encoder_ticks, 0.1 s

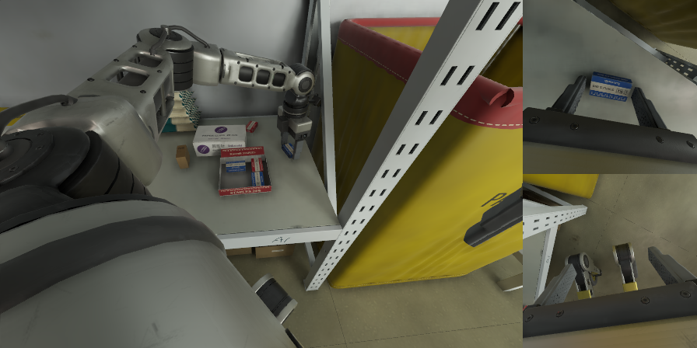R joints 110 33 -83 117 -67 98 -94, 330 -87 728, 0 0 -100, 0 -100 0, 110. L joints 96 54 -110 80 96 -75 3, 501 356 531, 0 0 -100, -36 -93 0, 70. Torso joints 46. Base. Head 47 46. Camera 95 59 920, 48 51 -72, 73 -69 0
3296,2428,1105,3380,1285,3163,982,110,3137,2664,792,2955,3145,1192,2085,70,46,0,0,2048,2579,2569

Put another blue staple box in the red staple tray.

3295,2428,1105,3380,1285,3163,982,110,3133,2663,793,2954,3143,1196,2084,70,46,0,0,2048,2578,2569
